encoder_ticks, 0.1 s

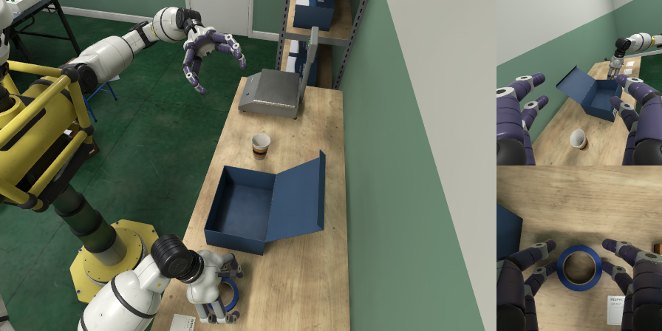R joints 65 35 -56 102 53 -95 136, 833 -253 39, 43 5 -90, 13 -99 0, 103, tips 29 -64 234, 29 65 235, -29 66 235, -29 -67 235. L joints 15 83 13 123 -55 39 -138, 636 387 459, 61 -77 -16, -75 -51 -41, 160, tips 29 96 235, 29 -90 235, -29 -90 235, -29 90 235. Torso joints 574. Camera 916 -504 1061, -10 62 -78, 98 21 4
2788,2448,1412,3211,2654,970,3591,103,29,-64,234,29,65,235,-29,66,235,-29,-67,235,2215,2987,2191,3451,1421,2493,481,160,29,96,235,29,-90,235,-29,-90,235,-29,90,235,574

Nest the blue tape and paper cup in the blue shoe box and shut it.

2786,2450,1413,3213,2654,972,3591,93,29,-59,234,29,57,234,-29,57,234,-29,-58,234,2224,3042,2132,3437,1498,2430,401,143,29,88,235,29,-79,235,-29,-79,235,-29,79,235,575
